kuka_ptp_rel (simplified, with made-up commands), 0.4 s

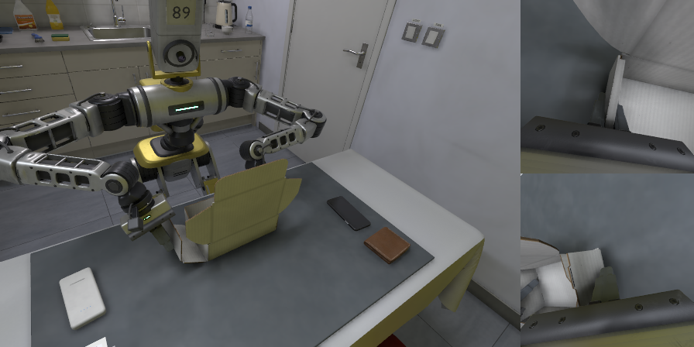R joints 93 64 -96 120 -97 62 -120, 443 -196 828, 32 29 -90, 1 -95 -31, 0. L joints 77 39 -90 123 48 -86 86, 436 112 782, 48 1 -87, 1 -100 0, 9. Torso joints 274. Base. Camera 932 -298 1412, -64 48 -59, 55 83 8

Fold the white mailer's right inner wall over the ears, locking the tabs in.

R: PTP_REL {A1 1.75, A2 -5.32, A3 1.47, A4 6.02, A5 -10.23, A6 2.64, A7 14.82}
R: GRIP(0.2)
L: GRIP(7.5)
